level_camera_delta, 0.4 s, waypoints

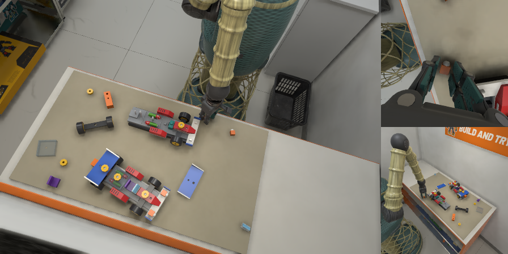R 190 1042 522, 0 100 0, -70 0 -71, 31. Base. Camera 1083, 10 91 41, 99 -11 0

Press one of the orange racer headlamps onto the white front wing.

R500500500500500500469 B500500500
